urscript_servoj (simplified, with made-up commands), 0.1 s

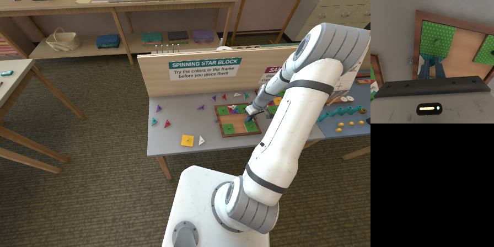R joints 10 42 110 1 28 -47, 557 -87 29, 0 0 -100, -59 81 0, 13. Torso joints 539. Base. Camera -10 168 736, 52 14 -84, 25 -97 0
servoj([0.1760, 0.7354, 1.9155, 0.0102, 0.4867, -0.8200])
rq_move(226)
set_torso([0.539])
set_base([0.000, 0.000, 0.0000])

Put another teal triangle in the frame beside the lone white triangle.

servoj([0.1783, 0.7375, 1.9141, 0.0204, 0.4878, -0.8347])
rq_move(204)
set_base([0.000, 0.000, 0.0005])
